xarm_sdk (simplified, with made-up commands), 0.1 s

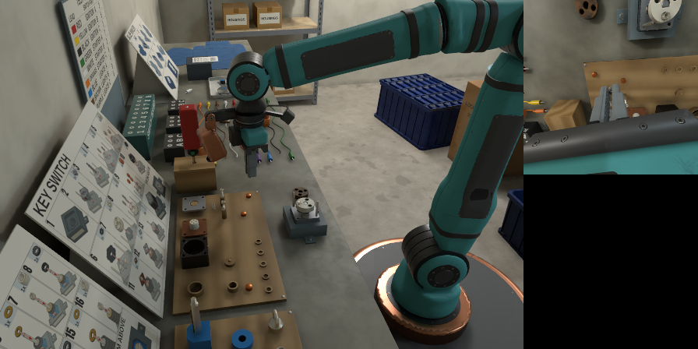R 500 -203 106, 0 0 -100, 10 99 0, 7. Camera 791 529 596, -34 -77 -54, -91 41 -1
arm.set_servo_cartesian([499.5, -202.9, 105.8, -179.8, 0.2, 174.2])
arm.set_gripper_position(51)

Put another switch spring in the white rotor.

arm.set_servo_cartesian([453.2, -152.9, 108.9, -179.8, 0.2, 172.7])
arm.set_gripper_position(3)
